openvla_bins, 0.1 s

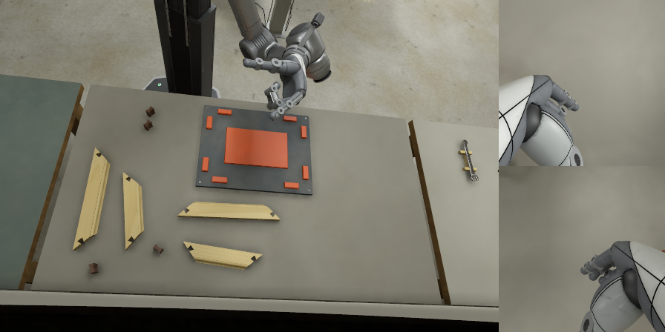R -558 -316 487, 56 72 -41, -83 45 -34, 104, tips 9 -10 133, 25 112 135, 7 113 135, -11 113 131. L 27 -154 605, -78 26 -58, -39 -92 11, 73, tips 9 10 133, 16 -112 134, 6 -47 80, -11 -43 72. Base. Camera 955, 14 -39 -91

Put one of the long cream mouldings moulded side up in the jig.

128 128 128 128 128 128 255 128 128 128 128 128 128 128 128 128 128 128 128 118 139 127 141 113 144 180 128 128 128 128 128 128 128 128 128 128 128 128 128 128 128
